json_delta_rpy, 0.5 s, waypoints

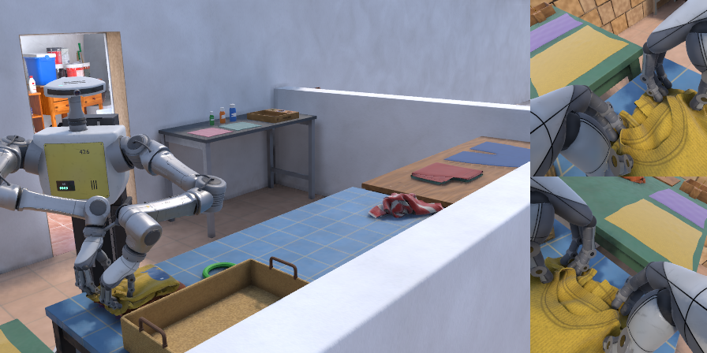R 556 188 66, -4 30 -95, 84 -51 -20, 38, tips 14 23 134, 25 78 135, 6 78 135, -12 79 131. L 638 265 68, -30 6 -95, -47 86 20, 27, tips 15 -29 134, 24 -72 135, 7 -73 135, -11 -68 131. Base. Camera 1992 668 810, -96 1 -28, 2 100 -3

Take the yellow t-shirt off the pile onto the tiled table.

{"right": {"position": {"x": -2.0, "y": 0.9, "z": -5.5}, "rotation": {"roll": 0.1, "pitch": 0.5, "yaw": 0.1}, "grip": 0.23, "thumb": {"thumb_x": 1.5, "thumb_y": 7.1, "thumb_z": 0.0}, "index": {"index_x": 0.0, "index_y": -6.9, "index_z": 0.0}, "middle": {"middle_x": 0.2, "middle_y": -7.9, "middle_z": 0.7}, "ring": {"ring_x": 0.1, "ring_y": -9.6, "ring_z": -0.1}}, "left": {"position": {"x": 1.8, "y": -0.4, "z": -1.3}, "rotation": {"roll": 0.6, "pitch": -0.4, "yaw": 0.0}, "grip": 0.00, "thumb": {"thumb_x": 4.6, "thumb_y": -37.8, "thumb_z": -14.2}, "index": {"index_x": -2.5, "index_y": 23.5, "index_z": -7.3}, "middle": {"middle_x": -0.2, "middle_y": 14.9, "middle_z": -3.7}, "ring": {"ring_x": 0.0, "ring_y": 4.5, "ring_z": 0.0}}, "base": {"forward": 0.1, "left": -0.1, "turn_left": 0.0}}
